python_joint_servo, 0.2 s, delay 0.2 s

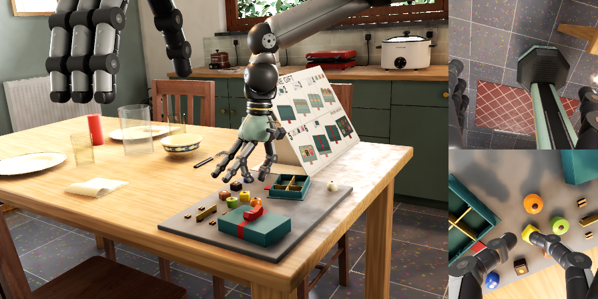R joints 95 52 -115 92 -62 5 69, 556 -329 77, 6 11 -99, 49 86 12, 13, tips 0 -16 145, 23 102 129, 0 14 147, -23 101 130. L joints -26 139 50 123 -73 41 -109, 424 237 388, 0 0 -100, 0 -100 0, 126, tips 0 76 145, 23 -74 147, 0 -74 147, -23 -74 147. Torso joints 722. Base. Camera 172 562 424, 44 -85 -28, -89 -44 -7
right.servo_j([1.659, 0.916, -2.014, 1.603, -1.079, 0.083, 1.208])
right.gripper.move(0.013)
right.move_thumb(0.000, -0.016, 0.145)
right.move_index(0.023, 0.102, 0.129)
right.move_middle(0.000, 0.014, 0.147)
right.move_ring(-0.023, 0.101, 0.130)
left.servo_j([-0.449, 2.420, 0.866, 2.140, -1.273, 0.722, -1.907])
left.gripper.move(0.126)
left.move_thumb(0.000, 0.076, 0.145)
left.move_index(0.023, -0.074, 0.147)
left.move_middle(0.000, -0.074, 0.147)
left.move_ring(-0.023, -0.074, 0.147)
torso.move(0.722)
base.move(0.000, 0.000, 0.000)

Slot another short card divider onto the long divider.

right.servo_j([1.550, 0.749, -1.852, 1.562, -1.121, -0.089, 2.008])
right.gripper.move(0.014)
right.move_index(0.023, 0.102, 0.130)
right.move_middle(0.000, 0.015, 0.147)
right.move_ring(-0.023, 0.103, 0.129)
left.servo_j([-0.450, 2.418, 0.865, 2.142, -1.272, 0.721, -1.906])
